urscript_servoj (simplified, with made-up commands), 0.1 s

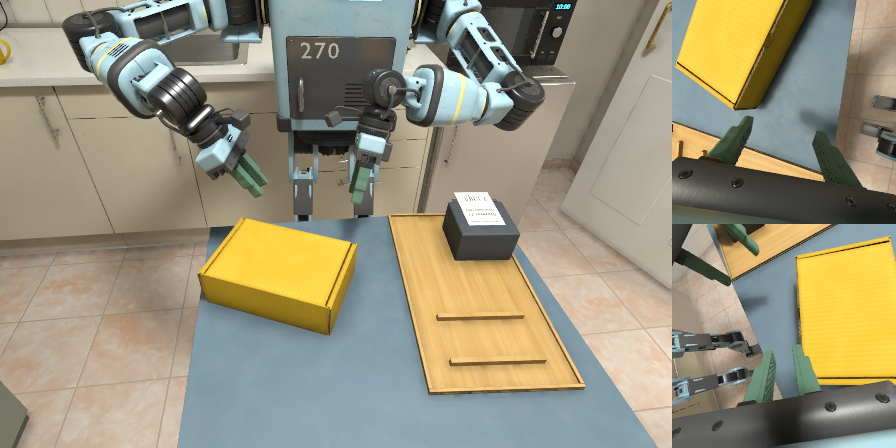R joints 90 54 -85 101 107 -62 -36, 469 -179 156, 2 56 -83, 98 -20 -10, 22. L joints 75 23 -75 111 50 -85 -14, 446 13 120, 35 -23 -91, -93 5 -37, 74. Torso joints 503. Base. Camera 1130 -82 612, -76 6 -64, 6 100 3
right: servoj([1.5734, 0.9340, -1.4813, 1.7666, 1.8602, -1.0908, -0.6223])
right: rq_move(204)
left: servoj([1.3163, 0.4085, -1.3074, 1.9430, 0.8803, -1.4878, -0.2442])
left: rq_move(85)
set_torso([0.503])
set_base([0.000, 0.000, 0.0000])

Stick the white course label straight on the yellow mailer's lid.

right: servoj([1.5704, 0.9315, -1.4813, 1.7555, 1.8635, -1.0913, -0.6308])
right: rq_move(202)
left: servoj([1.3164, 0.4030, -1.3085, 1.9306, 0.8820, -1.4849, -0.2495])
set_base([-0.014, 0.002, 0.0584])
